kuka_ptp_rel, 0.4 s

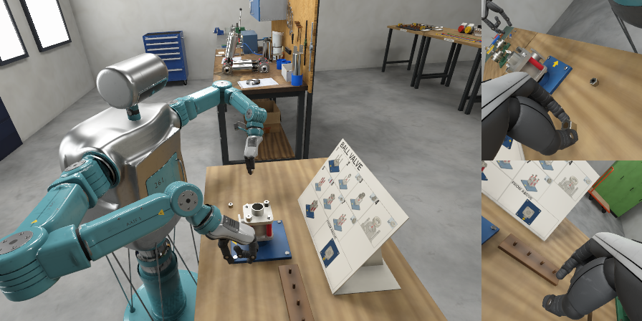R joints 115 67 -98 120 75 -64 42, 499 -265 189, 0 0 -100, 97 26 0, 16, tips 15 25 124, 15 69 125, 6 43 74. L joints 106 78 -103 124 112 -55 -43, 376 243 107, 0 1 -100, -16 99 1, 5, tips 15 -33 124, 16 -60 125, 6 -45 62. Torso joints 288. Base. Camera 675 -712 740, -29 81 -51, 95 31 -5

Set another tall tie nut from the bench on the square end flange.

R: PTP_REL {A1 -0.11, A2 0.02, A3 -0.07, A4 0.01, A5 -0.11, A6 0.11, A7 0.03}
R: GRIP(16.5)
L: PTP_REL {A1 4.31, A2 -18.93, A3 0.48, A4 0.19, A5 -10.81, A6 6.53, A7 29.66}
L: GRIP(0.0)
